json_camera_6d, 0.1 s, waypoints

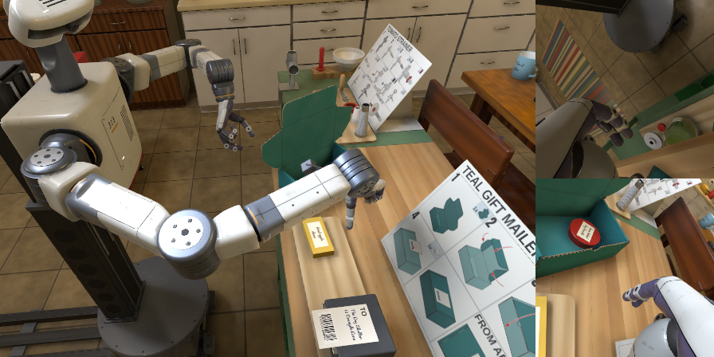R 217 73 844, 11 77 63, 46 -60 65, 96, tips 15 -9 124, 24 103 125, 6 103 125, -10 40 66, -22 39 59. L -74 -123 1106, 73 65 20, 68 -72 -12, 41, tips 15 -19 124, 24 -75 125, 6 -74 125, -10 -40 66, -21 -39 60. Base. Camera 763, -4 -75 -66
{"right": {"position": [0.217, 0.073, 0.844], "rotation": [-0.882, -0.222, 0.417, 0.460, -0.601, 0.654], "gripper": 0.096, "thumb": [0.015, -0.009, 0.124], "index": [0.024, 0.103, 0.125], "middle": [0.006, 0.103, 0.125], "ring": [-0.010, 0.040, 0.066], "little": [-0.022, 0.039, 0.059]}, "left": {"position": [-0.074, -0.123, 1.106], "rotation": [-0.065, -0.226, 0.972, 0.681, -0.722, -0.122], "gripper": 0.041, "thumb": [0.015, -0.019, 0.124], "index": [0.024, -0.075, 0.125], "middle": [0.006, -0.074, 0.125], "ring": [-0.010, -0.040, 0.066], "little": [-0.021, -0.039, 0.060]}, "base": [0.000, 0.000, 0.000]}

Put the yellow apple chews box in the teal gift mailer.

{"right": {"position": [0.217, 0.073, 0.844], "rotation": [-0.883, -0.222, 0.412, 0.457, -0.606, 0.652], "gripper": 0.096, "thumb": [0.015, -0.009, 0.124], "index": [0.024, 0.102, 0.126], "middle": [0.006, 0.103, 0.125], "ring": [-0.010, 0.041, 0.066], "little": [-0.021, 0.039, 0.059]}, "left": {"position": [-0.074, -0.123, 1.106], "rotation": [-0.080, -0.226, 0.971, 0.676, -0.728, -0.113], "gripper": 0.040, "thumb": [0.015, -0.019, 0.125], "index": [0.024, -0.075, 0.125], "middle": [0.006, -0.074, 0.125], "ring": [-0.010, -0.040, 0.066], "little": [-0.021, -0.039, 0.060]}, "base": [0.000, 0.000, -0.101]}
